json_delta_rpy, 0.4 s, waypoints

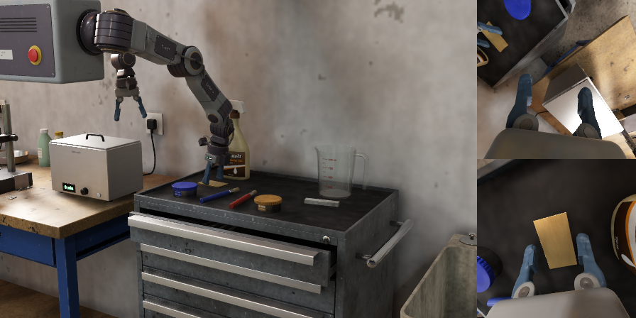R 459 -233 131, 1 21 -98, 100 -8 0, 60. L 312 -18 339, -2 -13 -99, -60 80 -9, 72. Base. Camera -1071 -1261 603, 83 51 -22, 52 -85 0

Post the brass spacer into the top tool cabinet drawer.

{"right": {"position": {"x": 0.0, "y": 0.3, "z": -9.9}, "rotation": {"roll": 0.1, "pitch": -0.1, "yaw": 0.0}, "grip": 0.69}, "left": {"position": {"x": 0.1, "y": -0.1, "z": 0.0}}, "base": {"forward": 0.0, "left": -0.3, "turn_left": 0.0}}
